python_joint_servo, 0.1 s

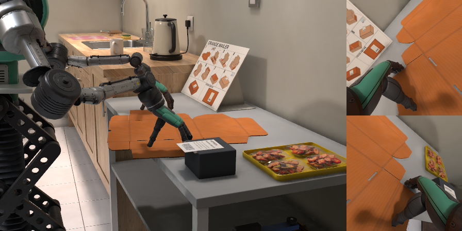R joints 21 47 -39 107 22 -72 56, 462 -235 792, -12 2 -99, 97 -22 -12, 96, tips 15 -12 123, 21 106 124, 3 102 126, -13 107 122, -28 104 102. L joints 34 31 -33 80 35 -63 10, 565 224 792, -12 3 -99, -97 21 12, 96, tips 15 12 123, 21 -105 124, 5 -106 126, -13 -107 122, -28 -104 102. Torso joints 299. Base. Camera 35 -1487 1249, 32 91 -26, 94 -33 0
right.servo_j([0.364, 0.818, -0.685, 1.875, 0.381, -1.252, 0.979])
right.gripper.move(0.096)
right.move_thumb(0.015, -0.012, 0.123)
right.move_index(0.021, 0.106, 0.124)
right.move_middle(0.003, 0.102, 0.126)
right.move_ring(-0.013, 0.107, 0.122)
right.move_little(-0.028, 0.104, 0.102)
left.servo_j([0.586, 0.548, -0.576, 1.402, 0.610, -1.097, 0.182])
left.gripper.move(0.096)
left.move_thumb(0.015, 0.012, 0.123)
left.move_index(0.021, -0.105, 0.124)
left.move_middle(0.005, -0.106, 0.126)
left.move_ring(-0.013, -0.107, 0.122)
left.move_little(-0.028, -0.104, 0.102)
torso.move(0.299)
base.move(0.000, 0.000, 0.000)

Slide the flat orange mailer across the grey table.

right.servo_j([0.395, 0.809, -0.696, 1.830, 0.430, -1.209, 0.891])
right.move_middle(0.003, 0.104, 0.126)
left.servo_j([0.507, 0.594, -0.553, 1.517, 0.560, -1.136, 0.296])
left.move_index(0.021, -0.106, 0.124)
left.move_middle(0.005, -0.104, 0.126)
